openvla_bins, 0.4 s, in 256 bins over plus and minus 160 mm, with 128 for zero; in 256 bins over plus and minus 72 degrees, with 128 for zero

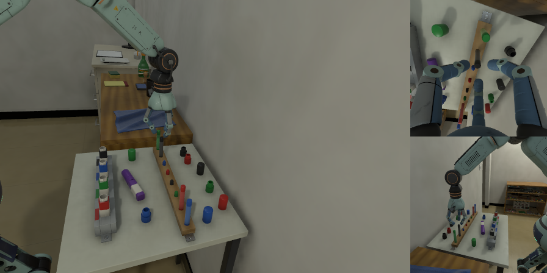R -156 -22 853, -10 88 46, 99 4 14, 36, tips 0 -26 146, 23 13 146, -23 13 146. Base. Camera 519, 11 -88 -46

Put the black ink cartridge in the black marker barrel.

126 145 134 128 128 128 66 128 128 128 128 128 128 128 128 128 128 128 128
